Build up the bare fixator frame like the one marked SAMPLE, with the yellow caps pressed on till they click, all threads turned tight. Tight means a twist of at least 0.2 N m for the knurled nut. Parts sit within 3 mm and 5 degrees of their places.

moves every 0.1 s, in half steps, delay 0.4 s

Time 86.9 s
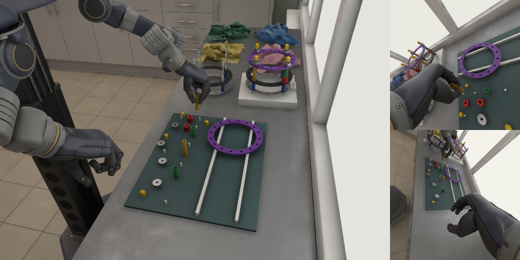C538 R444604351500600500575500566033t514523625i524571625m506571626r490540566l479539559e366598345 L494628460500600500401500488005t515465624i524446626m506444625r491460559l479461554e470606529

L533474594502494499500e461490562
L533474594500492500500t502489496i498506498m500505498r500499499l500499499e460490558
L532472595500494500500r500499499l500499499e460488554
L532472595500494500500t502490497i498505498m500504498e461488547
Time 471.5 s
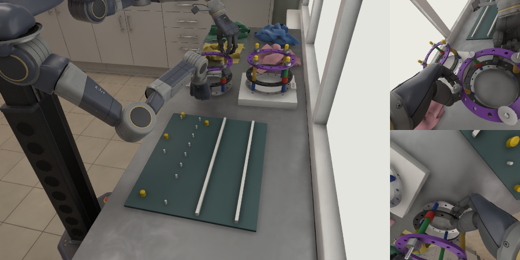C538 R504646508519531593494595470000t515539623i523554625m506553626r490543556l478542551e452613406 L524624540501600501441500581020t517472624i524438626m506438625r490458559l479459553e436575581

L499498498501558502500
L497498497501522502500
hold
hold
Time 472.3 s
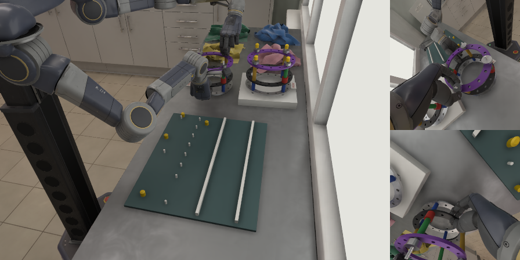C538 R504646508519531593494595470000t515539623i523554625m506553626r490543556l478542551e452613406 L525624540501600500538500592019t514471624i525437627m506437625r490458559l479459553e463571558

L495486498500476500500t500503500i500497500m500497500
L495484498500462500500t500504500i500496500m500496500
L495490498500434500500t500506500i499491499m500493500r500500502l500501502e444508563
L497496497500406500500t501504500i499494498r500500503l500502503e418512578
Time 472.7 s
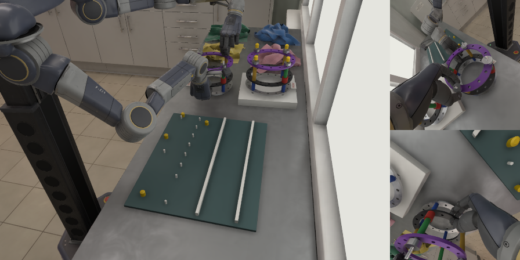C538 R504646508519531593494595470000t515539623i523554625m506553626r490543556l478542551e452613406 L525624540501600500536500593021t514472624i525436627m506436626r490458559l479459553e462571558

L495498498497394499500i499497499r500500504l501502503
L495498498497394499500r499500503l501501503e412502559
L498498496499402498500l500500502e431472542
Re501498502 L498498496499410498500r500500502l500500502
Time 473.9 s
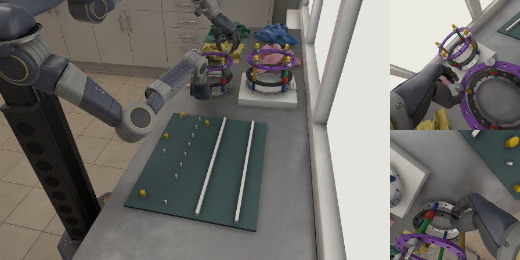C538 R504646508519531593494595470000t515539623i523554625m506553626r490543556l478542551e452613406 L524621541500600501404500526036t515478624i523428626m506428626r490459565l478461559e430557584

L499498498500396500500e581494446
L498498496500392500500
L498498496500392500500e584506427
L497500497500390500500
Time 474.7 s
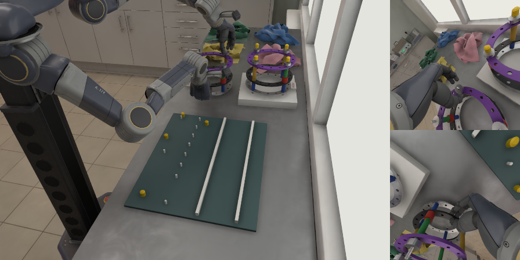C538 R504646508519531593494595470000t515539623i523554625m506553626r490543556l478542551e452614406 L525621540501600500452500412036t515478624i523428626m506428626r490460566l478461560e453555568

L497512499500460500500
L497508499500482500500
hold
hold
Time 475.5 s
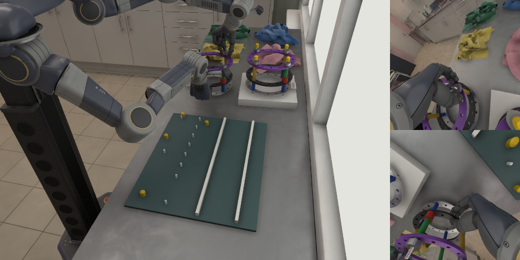C538 R504646508519531593494595470000t515539623i523554625m506553626r490543556l478542551e452614406 L524624541500600500547500412036t515478624i523428626m506428626r490460566l478461560e468561549

Lt500494500i500506500m500506500
Rt502525488 Lt500495500i500506500m500505500
Lt500500499i500506500m500501500
Lt500496499i500502499m500503499
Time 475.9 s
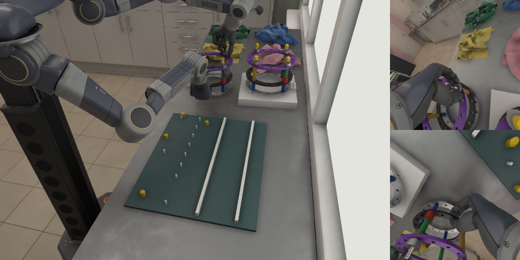C538 R504646508519531593494595470000t515539623i523554625m506553626r490543556l478542551e452614406 L524624540500600500547500412026t515475625i523433626m506434625r490460566l478461560e468561549

Lt500491498i499503499m500504498r500500498l501499498
Lr500500497
L497498497500502500500l501500497
L497498499500536500500m500504498r500500497l500500497e488484518
L497498499500578500500i500504498r500500497
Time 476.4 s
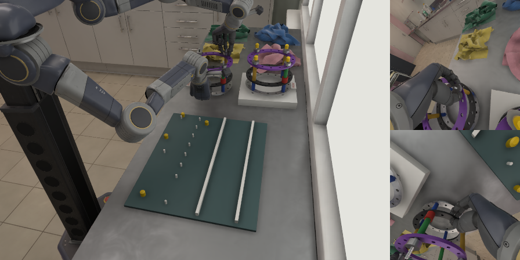C538 R504646508519531593494595470000t515539623i523554625m506553626r490543556l478542551e452614406 L524624541500600500547500411020t515473625i524439626m506437626r490460566l478461560e468561549

L497498499500600500500l500500498e458466559
L497498499500604500500m500504499r500499498l500499498
L497498499500604500500e439474567
L496498500500606500500
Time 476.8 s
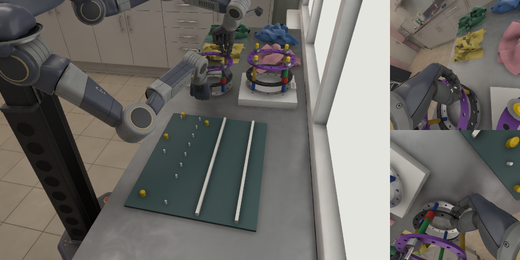C538 R504646508519531593494595470000t515539623i523554625m506553626r490543556l478542551e452614406 L525624540500600500528500404019t515472625i523438626m506437625r490460562l479461556e467560551

L496498500502606499500r500499498l500499499e423514574
L497498499500604500500
L497498499499596498500e429518552
L497498499499586498500
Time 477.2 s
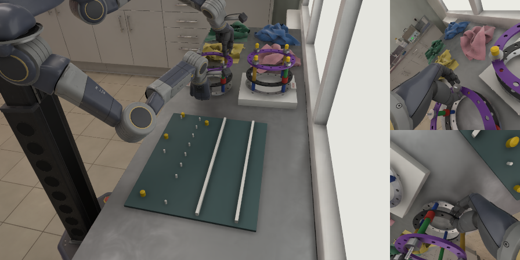C538 R504646508519531593494595470000t515539623i523554625m506553626r490543556l478542551e452613406 L525624540500600500451500413019t516472625i524438625m506437626r490459559l478460554e455553565

L497498499500580500500
L500498500500576500500e464526522
L500498500497570499500
L500498500497570499500
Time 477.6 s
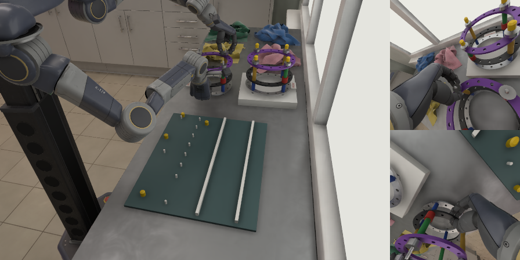C538 R504646508519531593494595470000t515539623i523554625m506553626r490543556l478542551e452613406 L524624540500600501405500470019t516472625i524438625m506437626r490458558l478459553e439555579

L500498500500572500500
L500496500500572500500e518582490
L500498500500576500500e532588478
L500498500500588500500
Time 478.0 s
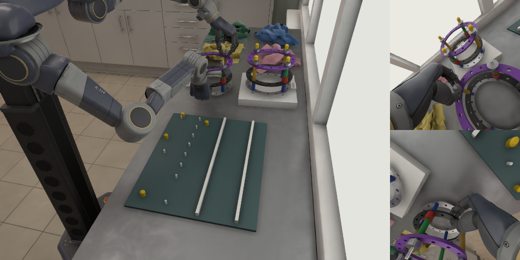C538 R504646508519531593494595470000t515539623i523554625m506553626r490543556l478542551e452613406 L524624540500600500403500526019t516472625i524438625m506437626r490458558l478459553e431561584

L498498501500598500500
L497500499501604502500
L497500499501604502500e600472427
L499498498501600502500
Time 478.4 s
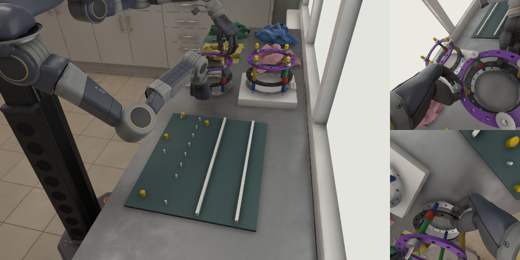C538 R504646508519531593494595470000t515539623i523554625m506553626r490543556l478542551e452613406 L524624540500600501433500574019t517472625i524438625m507437626r490458558l478459553e433577582

L499498498501590502500
L497498497501558502500t497494498i499506499
hold
hold
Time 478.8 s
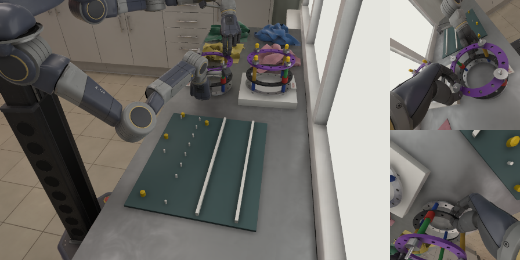C538 R504646508519531593494595470000t515539623i523554625m506552626r490543556l478542551e452613406 L524624541501600500504500600019t517471625i524437625m507437626r490458558l478459553e450577571

hold
Lt499495499i499504499
L496496500502496499500t500498500i500501500m500502500
L496494500500492500500t500501500i500499500m500499500
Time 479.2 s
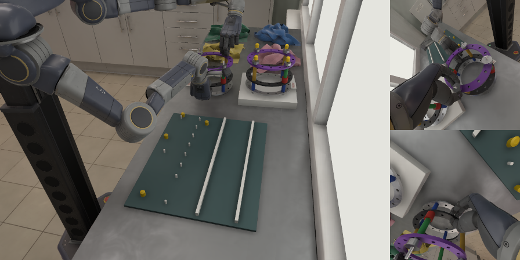C538 R504646508519531593494595470000t515539623i523554625m506553626r490543556l478542551e452613406 L525624540501600500538500593019t516471624i524437626m507437626r490458558l478459553e463573558

L496490500501488502500t500502500i500498500m500498500e498492505
L495486498501478502500t500504500i500497500m500497500
L495484498500462500500t500505500i500496500m500497499
L495490498500432500500t500505500i500493500m500494499r500501503l500500502
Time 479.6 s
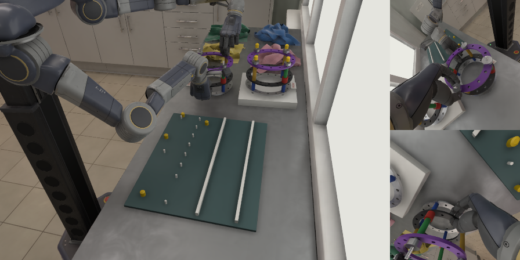C538 R504646508519531593494595470000t515539623i523554625m506553626r490543556l478542551e452613406 L525624540501600500536500593020t515472625i524437626m507436627r490458558l478459553e462573558

L495496498500406500500r500501504e415522577
L495496498500396500500l501502503
L497496497499394498500m500499500r500500504l501502504e414502558
L498498496499400498500i499500499l500501502
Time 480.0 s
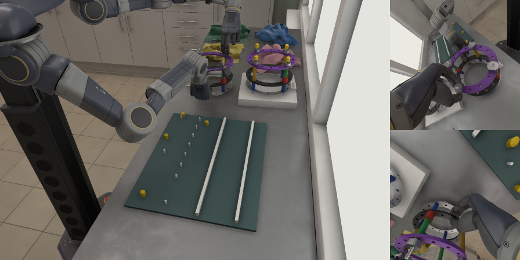C538 R504646508519531593494595470000t515539623i523554625m506553626r490543556l478542551e452614406 L525622541501600500513500599029t515476625i524433626m507432626r490458558l478459553e457573564

L498498496497410499500l500500502e449474528
L498498496497416499500r500500502l500500502
L497498497499422498500e483448511
L496500495499426498500e500452500
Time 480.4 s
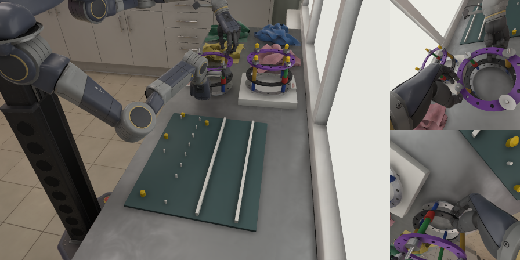C538 R504646508519531593494595470000t515539623i523554625m506552626r490543556l478542551e452613406 L524621541500600501440499580035t515478624i524428626m507428626r490459563l479461557e438576580

Re503504503 L497498497500424500500r500501501
L499498498498424501500e527470486
L501496497499422498500
L498500496500412500500
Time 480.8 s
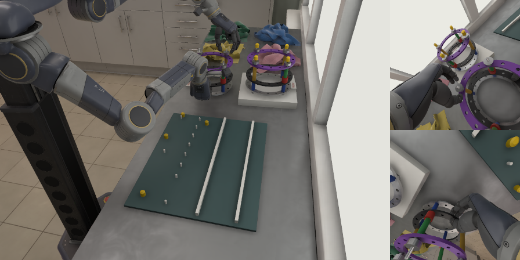C538 R504646508519531593494595470000t515539623i523554625m506552626r490543556l478542551e451613406 L524621541500600501405500531035t515478624i523428625m507428626r490459565l478461559e430567585

L499496498500400500500e576484453
L499498498500392500500
L497498499500390500500e585506434
L497498497500392500500
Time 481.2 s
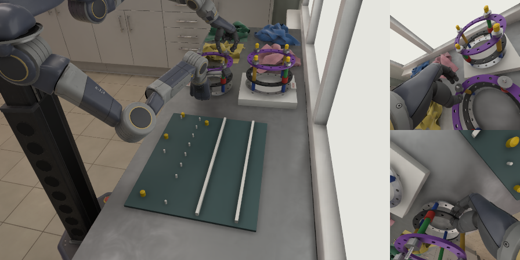C538 R504646508519531593494595470000t515539623i523554625m506552626r490543556l478542551e452614406 L524622540500600500404500473035t515478624i523428625m507428626r490460566l478461559e435560582

L497500497500392500500e574518423
L495502498498392501500e568510419
L495502498499394503500e556492418
L497506497501416502500e543486427
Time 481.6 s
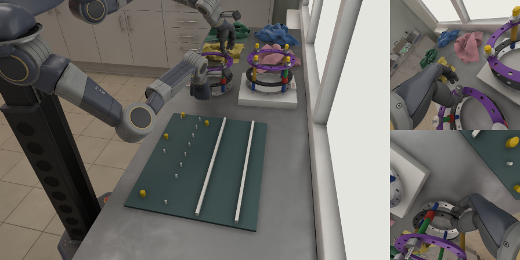C538 R504646508519531593494595470000t515539623i523554625m506553626r490543556l478542551e452614406 L525621541501600500453500412035t515478624i523428625m507428626r490460566l478461559e451559571

L498510496500444500500
L497508497500472500500
L495504498500492500500
hold
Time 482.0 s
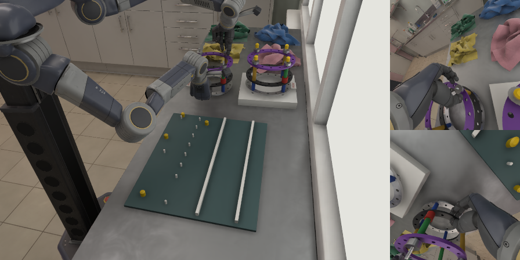C538 R504646508519531593494595470000t515539623i523553625m506552626r490543556l478542551e452614406 L524622541500600500530500404035t515478624i523428625m507428626r490460566l478461559e464560554

hold
Lt500497500i500501500m500503500
Lt500495500i500504500m500506500
Lt500495500
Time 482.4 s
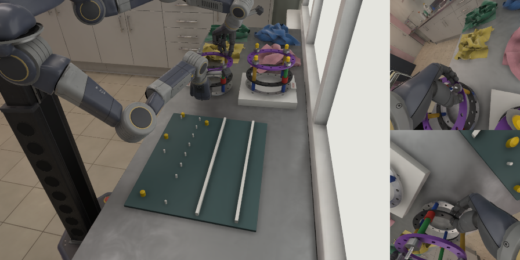C538 R504646508519531593494595470000t515539623i523554625m506552626r490543556l478542551e452614406 L524624540500600500547500412035t515478624i523428625m507428626r490460566l478461559e468561549

Lt500495500i500504500m500506500
Lt500495500i500504500m500506500
Lm500506500
Lt500501500i500504501m500501500
Li500504500
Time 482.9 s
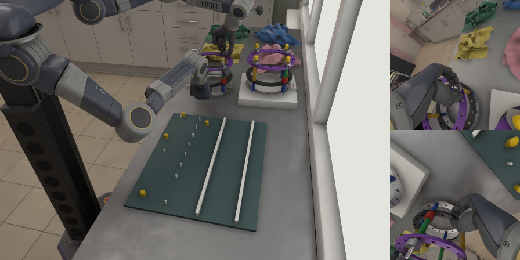C538 R504646508519531593494595470000t515539623i523554625m506552626r490543556l478542551e452614406 L524624540500600500547500411027t515474624i523431625m507432626r490460566l478461559e468561549

Li500505500
Li500506499
Lt500495499i500502499m500503499
Lt500493498i500502499m499504498r500500498l501500498
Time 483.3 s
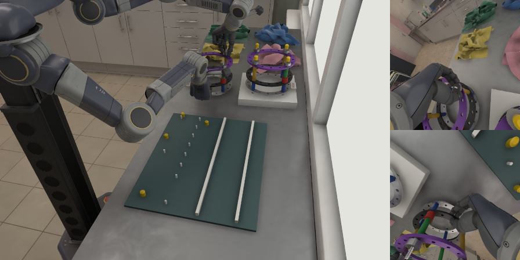C538 R504646508519531593494595470000t515539623i523554625m506552626r490543556l478542551e452614406 L524624540500600500546500411022t515472625i523435625m507436626r490460566l478461559e468561549

L497498497500502500500r500500497
L497498499500536500500t500494499m500503499r500500497l501500497e488484518
L497496499500578500500i499503499r500500497
L496496500502600499500l500499498e458466559
L497498499502604499500
